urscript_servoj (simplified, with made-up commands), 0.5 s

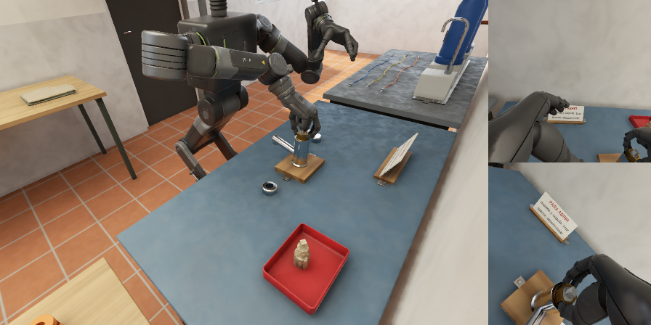R joints 108 44 -114 122 55 -61 79, 453 -127 143, -1 0 -100, 98 20 -1, 26, tips 14 27 124, 24 68 125, 6 69 125, -10 42 56, -22 41 51. L joints 42 32 -8 138 52 -95 76, 422 126 321, 21 -71 -67, -98 -18 -11, 96, tips 15 12 123, 21 -106 124, 4 -106 125, -13 -107 122, -28 -104 102. Torso joints 289. Base. Camera 762 -755 546, -54 59 -60, 77 64 -7
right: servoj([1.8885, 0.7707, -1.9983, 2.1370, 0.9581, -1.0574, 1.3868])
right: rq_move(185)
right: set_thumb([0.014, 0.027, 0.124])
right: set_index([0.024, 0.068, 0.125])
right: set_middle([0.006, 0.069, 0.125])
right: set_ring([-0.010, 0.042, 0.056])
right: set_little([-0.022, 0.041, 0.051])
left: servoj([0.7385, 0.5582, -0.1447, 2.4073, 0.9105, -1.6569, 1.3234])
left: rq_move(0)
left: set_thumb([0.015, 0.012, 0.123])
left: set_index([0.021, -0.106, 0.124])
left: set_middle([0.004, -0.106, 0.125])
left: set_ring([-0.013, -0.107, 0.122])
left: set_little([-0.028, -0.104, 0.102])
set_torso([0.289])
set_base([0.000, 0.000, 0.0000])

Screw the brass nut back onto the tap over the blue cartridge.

right: servoj([1.8164, 0.4263, -1.9058, 1.9270, 1.2184, -1.7457, 2.3644])
right: rq_move(223)
right: set_thumb([0.018, 0.050, 0.116])
right: set_index([0.022, 0.056, 0.122])
right: set_middle([0.005, 0.057, 0.120])
right: set_ring([-0.010, 0.042, 0.057])
right: set_little([-0.021, 0.041, 0.051])
left: servoj([0.7412, 0.5577, -0.1447, 2.4076, 0.9117, -1.6588, 1.3248])
